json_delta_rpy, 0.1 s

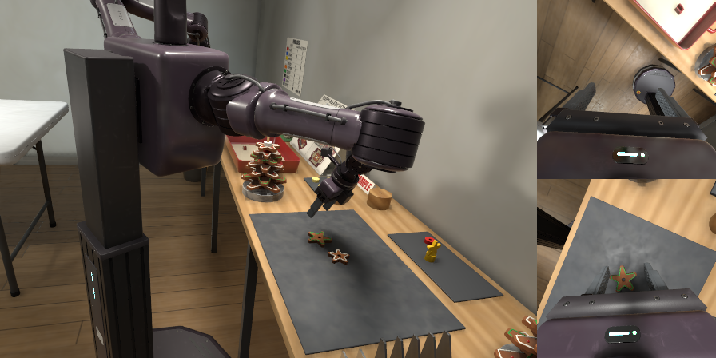R 371 -258 92, 0 43 -90, 100 0 0, 62. L 384 402 255, 0 0 -100, 5 -100 0, 110. Base. Camera -368 -758 555, 66 64 -40, 72 -68 10

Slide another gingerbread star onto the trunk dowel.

{"right": {"position": {"x": -3.3, "y": -14.1, "z": -12.5}, "rotation": {"roll": 0.7, "pitch": -0.1, "yaw": 0.9}}, "left": {"position": {"x": 0.0, "y": -0.4, "z": 0.1}}}
